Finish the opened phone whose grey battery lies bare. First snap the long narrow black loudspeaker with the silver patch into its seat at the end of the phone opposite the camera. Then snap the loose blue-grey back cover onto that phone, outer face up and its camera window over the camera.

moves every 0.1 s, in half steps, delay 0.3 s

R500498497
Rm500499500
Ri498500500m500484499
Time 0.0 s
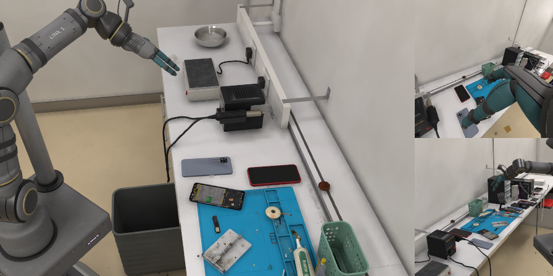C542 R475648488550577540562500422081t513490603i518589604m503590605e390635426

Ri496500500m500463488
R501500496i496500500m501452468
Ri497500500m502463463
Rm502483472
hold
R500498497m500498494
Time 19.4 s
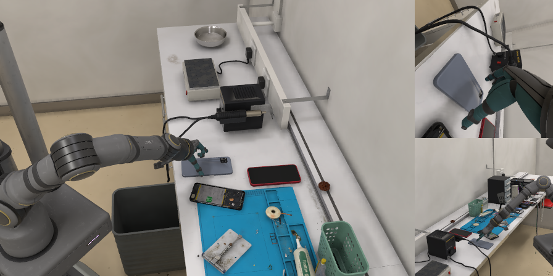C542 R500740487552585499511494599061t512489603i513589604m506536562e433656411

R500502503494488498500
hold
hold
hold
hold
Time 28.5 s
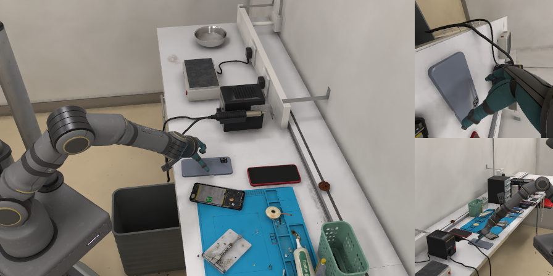C542 R502740490557582505491500600061t512489603i513589604m506536562e428652424

R500522497
hold
hold
hold
Rt501501500
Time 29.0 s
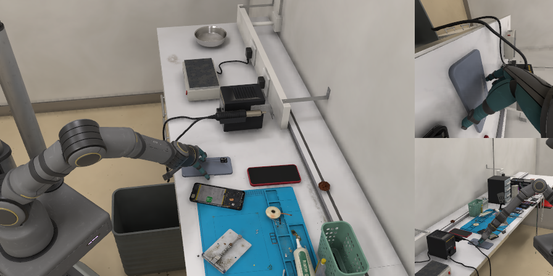C542 R502748490557582505491500600061t512489603i513589604m506536562e435658420

hold
Rt502501501
hold
Rt502501501i501500500
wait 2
Rt503502500
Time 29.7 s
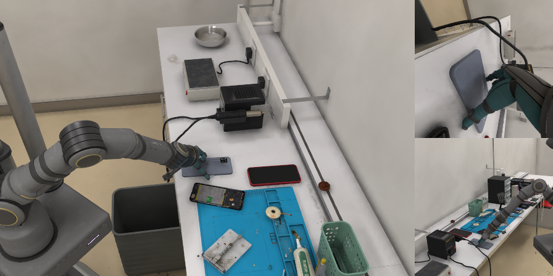C542 R502748490557582506491500600061t512489603i512589604m506536562e435659420

Ri502499500
hold
Rt503502501i502497501
Ri501496501
Ri501494502
Ri501493502
Rt503503501i502492503
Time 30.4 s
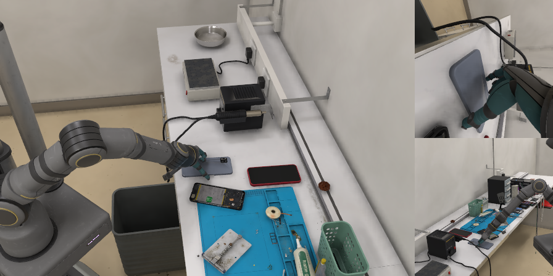C542 R502748490557582505491500600061t512489603i513589603m506536562e435659420

Ri502491503
Ri502490502
R500504497i502490502
hold
Ri502492502
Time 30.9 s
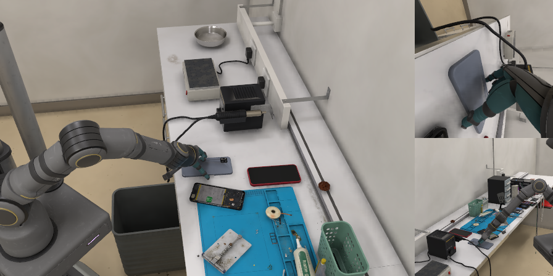C542 R502748490557582506491499600058t513490603i513585605m506536562e435659420

hold
Rt501508502i501492502
Rt499508502i500494501
Rt500512503i501491501m500500498
Rt501511502i501492501m500500497
hold
Rm500500497
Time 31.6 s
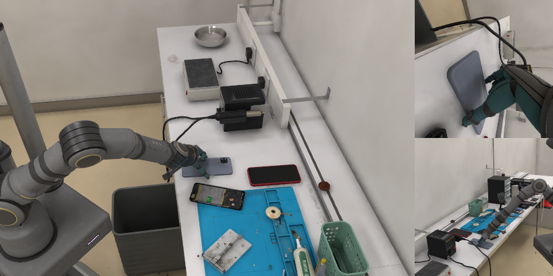C542 R502748490557582506491499600053t512492604i512581606m506536562e435659420

Rt502507501m500500497
hold
hold
R501496496t503508501i501491501m500500497
R501486496
R501466496
